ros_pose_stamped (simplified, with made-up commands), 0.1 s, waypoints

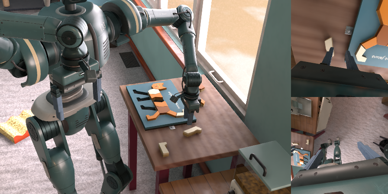R 386 -250 494, 0 0 -100, 0 -100 0, 110. L 297 384 56, -1 0 -100, -84 54 0, 37. Base. Camera 1052 -715 1070, -56 61 -56, 72 69 3
right_pose: {position: {x: 0.3859, y: -0.2497, z: 0.4944}, orientation: {x: -1.000, y: 0.000, z: 0.000, w: 0.000}}
right_gripper: {position: 0.1100}
left_pose: {position: {x: 0.2969, y: 0.3842, z: 0.0559}, orientation: {x: 0.479, y: -0.878, z: -0.001, w: 0.003}}
left_gripper: {position: 0.0374}
base: {forward: 0.0000, left: 0.0000, turn_left: 0.000}

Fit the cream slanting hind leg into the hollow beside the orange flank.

right_pose: {position: {x: 0.3856, y: -0.2499, z: 0.4945}, orientation: {x: -1.000, y: 0.000, z: 0.000, w: 0.000}}
left_pose: {position: {x: 0.3346, y: 0.3776, z: 0.0485}, orientation: {x: 0.616, y: -0.788, z: -0.006, w: 0.002}}
base: {forward: -0.0001, left: 0.0000, turn_left: 0.000}
